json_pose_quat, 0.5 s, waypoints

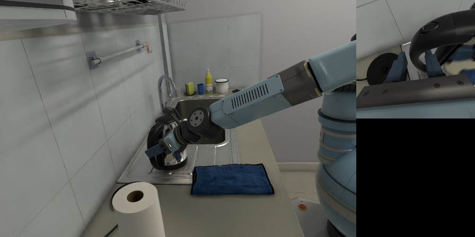R 743 553 114, 86 10 -50, 11 -99 0, 38. Camera 293 1105 503, 48 -79 -37, -87 -48 -11
{"arm": {"position": [0.743, 0.553, 0.114], "rotation": [0.028, -0.866, -0.050, -0.497], "gripper": 0.038}}

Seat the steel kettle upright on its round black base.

{"arm": {"position": [0.762, 0.555, 0.103], "rotation": [0.028, -0.865, -0.050, -0.498]}}
